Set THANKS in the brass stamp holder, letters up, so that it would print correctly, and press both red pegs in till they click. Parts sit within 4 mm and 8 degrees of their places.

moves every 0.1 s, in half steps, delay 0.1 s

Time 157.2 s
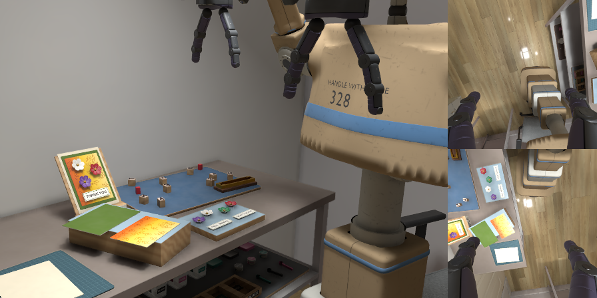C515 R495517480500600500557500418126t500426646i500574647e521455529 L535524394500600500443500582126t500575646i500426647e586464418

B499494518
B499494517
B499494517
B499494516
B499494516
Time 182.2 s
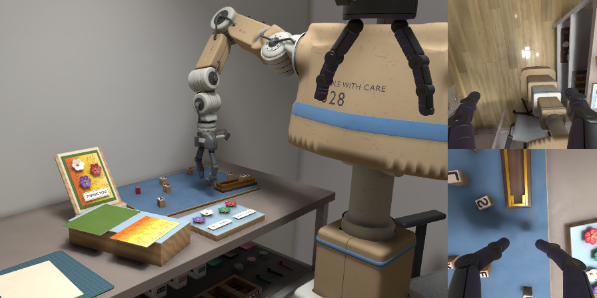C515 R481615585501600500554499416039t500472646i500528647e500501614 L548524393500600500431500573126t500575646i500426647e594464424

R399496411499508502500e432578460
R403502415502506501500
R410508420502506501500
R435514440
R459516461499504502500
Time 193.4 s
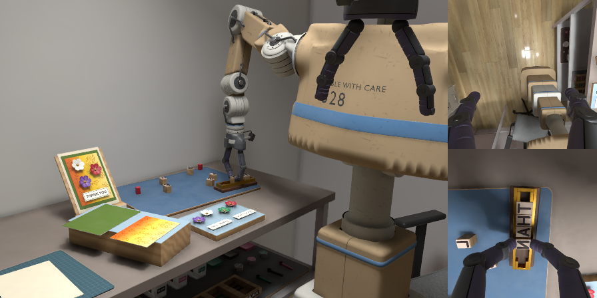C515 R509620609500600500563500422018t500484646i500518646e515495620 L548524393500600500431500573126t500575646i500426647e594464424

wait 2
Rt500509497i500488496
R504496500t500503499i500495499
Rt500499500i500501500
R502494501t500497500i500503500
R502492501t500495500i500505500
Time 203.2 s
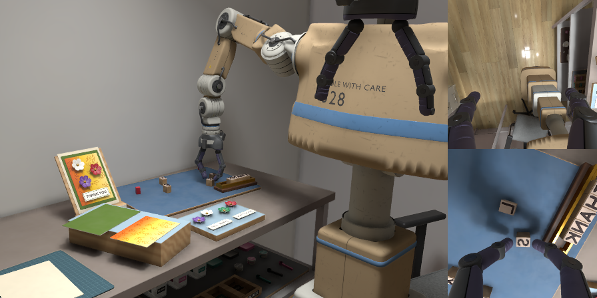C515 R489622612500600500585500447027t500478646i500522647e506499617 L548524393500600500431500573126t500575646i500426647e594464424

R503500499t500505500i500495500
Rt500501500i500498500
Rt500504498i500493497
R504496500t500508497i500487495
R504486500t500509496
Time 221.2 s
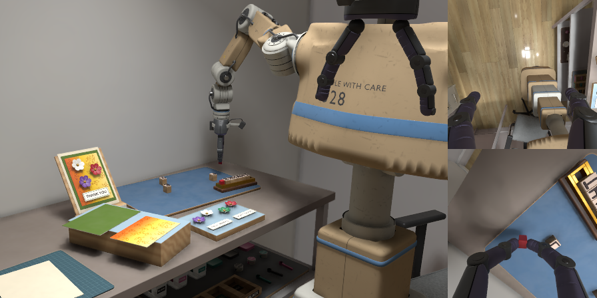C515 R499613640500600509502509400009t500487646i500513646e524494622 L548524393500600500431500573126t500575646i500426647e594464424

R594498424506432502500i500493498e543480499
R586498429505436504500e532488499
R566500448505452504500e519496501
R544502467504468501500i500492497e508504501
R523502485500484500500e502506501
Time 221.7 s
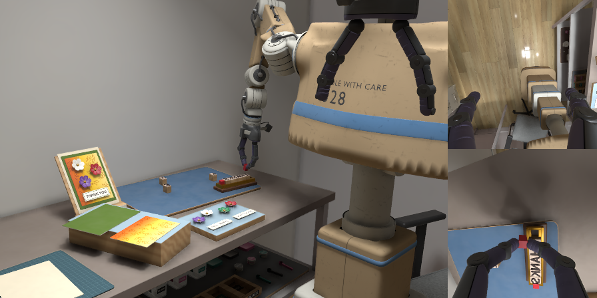C515 R521613621491599513555516418009t500487646i500513646e534488622 L548524393500600500431500573126t500575646i500426647e594464424

R508500495e497502501
hold
hold
hold
hold
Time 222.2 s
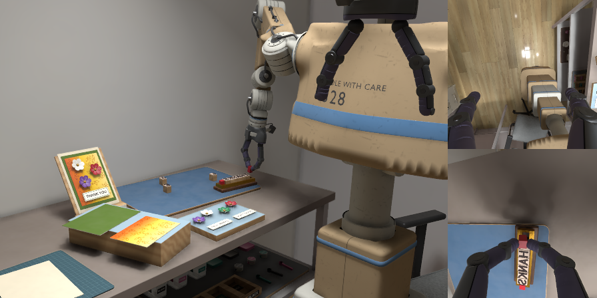C515 R523614619490599513561516423009t500487646i500513646e534489622 L548524393500600500431500573126t500575646i500426647e594464424

hold
R501498503
hold
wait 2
R503502497t500511495i500484493
R504508495t500518491i500474486
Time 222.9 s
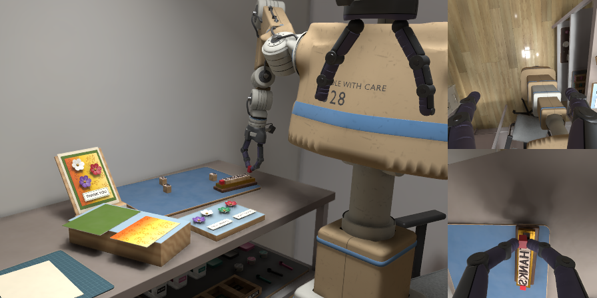C515 R523614620490599513561516422009t500487646i500513646e534489622 L548524393500600500431500573126t500575646i500426647e594464424

R502516494t500522488i500468481e515524510
R500520496e532530512
R500514496e524522509
R503508497e515516506
R505502498e514508503
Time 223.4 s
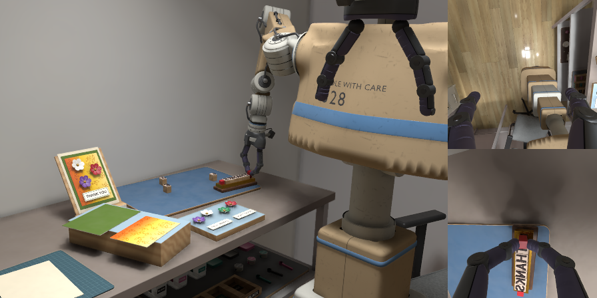C515 R523619618490599513561516422007t500489645i500512646e539495624 L548524393500600500431500573126t500575646i500426647e594464424

R506500496e510506502
R503498499492500493500e490498498
R501500503485500488500
R500500506482500485500
R499500508484500486500
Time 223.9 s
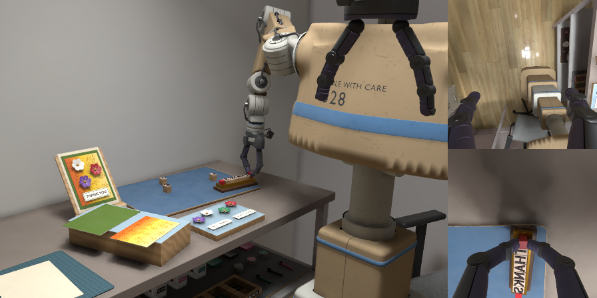C515 R523619618495600506562508422007t500489645i500512646e539495624 L548524393500600500431500573126t500575646i500426647e594464424

R500498504490500492500
hold
hold
R502500501500500500500
R502504501
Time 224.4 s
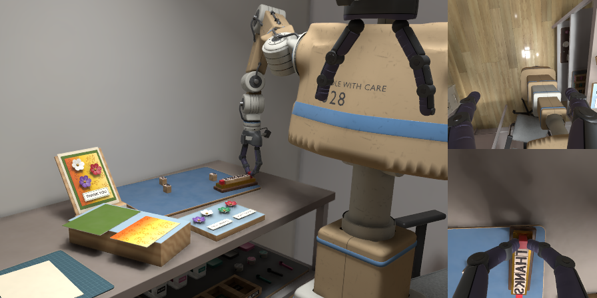C515 R523619619500600500562500421007t500489645i500513646e534494624 L548524393500600500431500573126t500575646i500426647e594464424

R502508501
R502510501
R502512501
R502514501
R502516501
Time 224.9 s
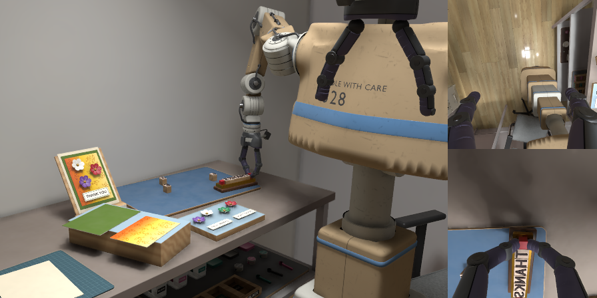C515 R523621619500600500562500421006t500489644i500513645e534495624 L548524393500600500431500573126t500575646i500426647e594464424

R502520501
R502520501
hold
hold
R502510501t500518492i500471486
R500502500t500508497i500486495
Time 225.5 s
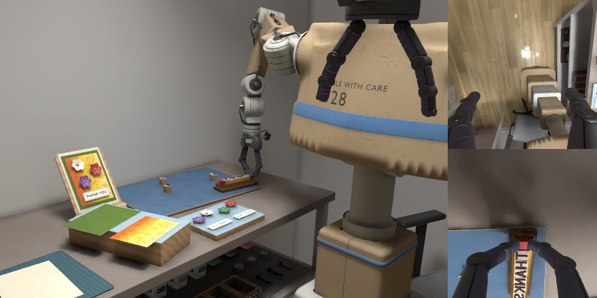C515 R523622619500600500562500421007t500490644i500513645e533497624 L548524393500600500431500573126t500575646i500426647e594464424

R502500501t500499500i500500501
R502498501t500498500i500502500
R503490499t500497500i500503500
R503482499
R503482499
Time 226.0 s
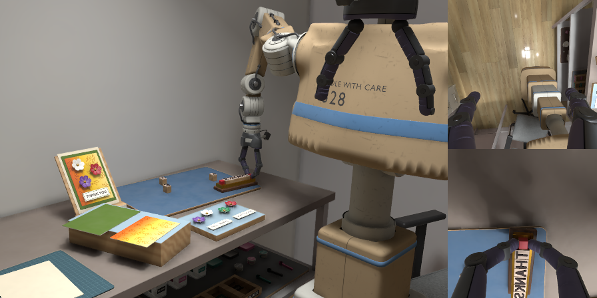C515 R523621619501600500562500421012t500486644i500516646e533496624 L548524393500600500431500573126t500575646i500426647e594464424

Rt500499500
Rt500497501i500502501
R502498501t500496501
Rt500502501i500498501
Rt500503501i500496501
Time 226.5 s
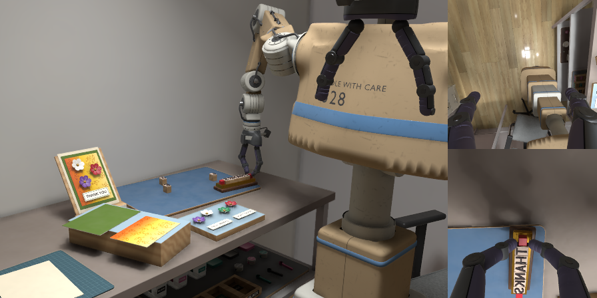C515 R523619619500600500562500421017t500483645i500517646e534494623 L548524393500600500431500573126t500575646i500426647e594464424

hold
Rt500504500i500495500
Rt500505500i500494500
Rt500505500i500499500
Rt500503499i500493498
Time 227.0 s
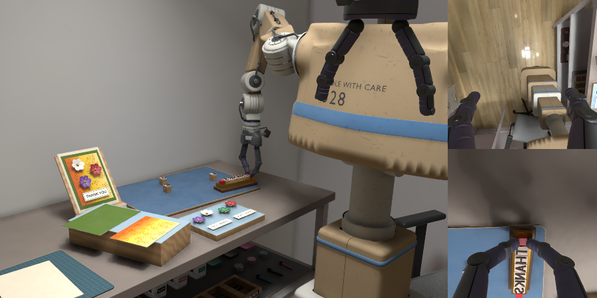C515 R523619619500600500562500421008t500488646i500513647e534494623 L548524393500600500431500573126t500575646i500426647e594464424

Rt500504497i500490495
Rt500506497i500488495
Ri500489496
R502500501i500491497
R502504501
R502508501
R502512501
R502516501
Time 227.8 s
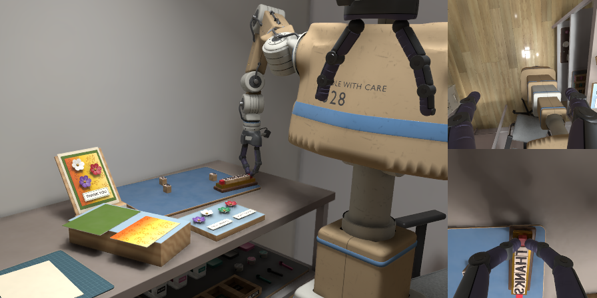C515 R523619619500600500562500421005t500490645i500511646e534494624 L548524393500600500431500573126t500575646i500426647e594464424

R503516499
R503520499
R502522501
R502522501
hold
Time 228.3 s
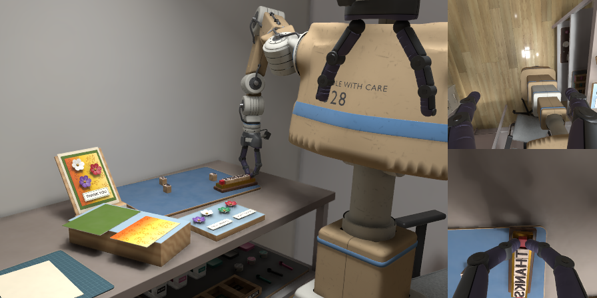C515 R523621619500600501562500421006t500489645i500512646e533496624 L548524393500600500431500573126t500575646i500426647e594464424

Rt500507499i500488497
Rt500508498i500487496
Rt500507498i500488497
R503512499t500503499i500495499
R503502499t500499500i500501500
R502500501t500497500i500503500
Rt500495500i500505500
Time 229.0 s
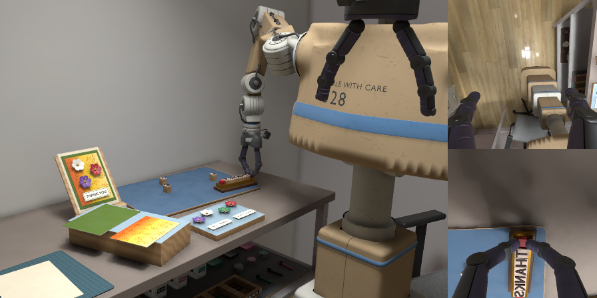C515 R523620619500600500562500421008t500488645i500513645e533495624 L548524393500600500431500573126t500575646i500426647e594464424

R503500499t500484501i500516501
Rt500474501i500529501
R503494497t500479501i500522501
R503490499t500489500i500512500
R503480499t500497500i500502500
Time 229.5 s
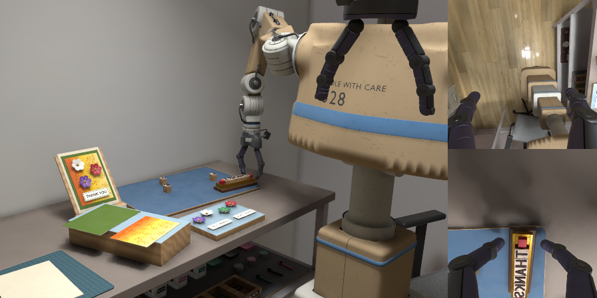C515 R523620619500600500562500421058t500463646i500538647e533495624 L548524393500600500431500573126t500575646i500426647e594464424

R501470498
R495448496
R489426490e471426464
R478420479e440416448
R466426470e427424439
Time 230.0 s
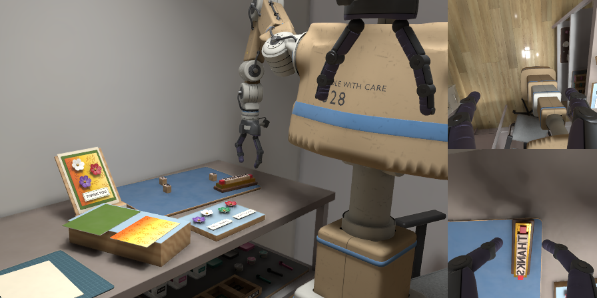C515 R521608618501600501562500421060t500462646i500538647e532484619 L548524393500600500431500573126t500575646i500426647e594464424

R464444470e435444444
R473466475e459468461
R488484487e483488483
R498492495
hold
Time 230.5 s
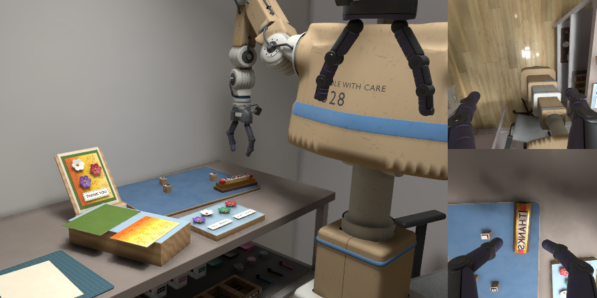C515 R514598612501600500562500421060t500462646i500538647e519472608 L548523393500600500431500573126t500575646i500426647e594464424

hold
hold
hold
hold
hold
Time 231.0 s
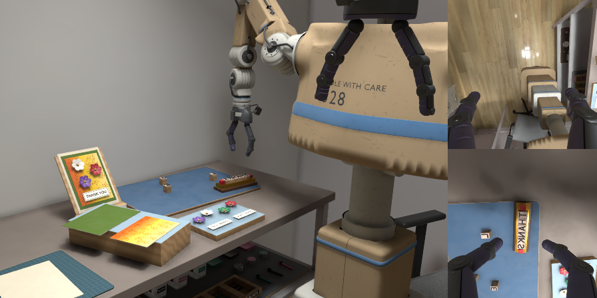C515 R514598612500600500562500421060t500462646i500538647e519472608 L548524393500600500431500573126t500575646i500426647e594464424

hold
hold
hold
hold
hold
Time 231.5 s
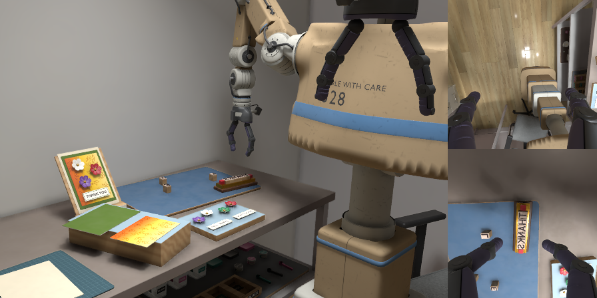C515 R514598612500600500562500421060t500462646i500538647e519472608 L548524393500600500431500573126t500575646i500426647e594464424

done
